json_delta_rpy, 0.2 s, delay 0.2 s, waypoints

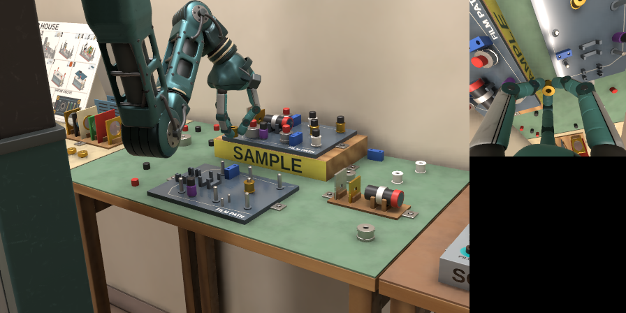R 375 112 98, 0 1 -100, -82 57 0, 17, tips 0 -14 152, 14 8 152, -16 9 152. Base. Camera -326 -869 480, 54 76 -35, 80 -60 -6

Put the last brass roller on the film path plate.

{"arm": {"position": {"x": -9.6, "y": -57.2, "z": -4.0}, "rotation": {"roll": -0.4, "pitch": 0.2, "yaw": -0.1}, "grip": 0.01, "thumb": {"thumb_x": 0.0, "thumb_y": 8.8, "thumb_z": -4.1}, "index": {"index_x": -12.3, "index_y": -6.6, "index_z": -6.3}, "middle": {"middle_x": 11.1, "middle_y": -6.5, "middle_z": -5.5}}, "base": {"forward": 0.0, "left": 0.0, "turn_left": 0.1}}
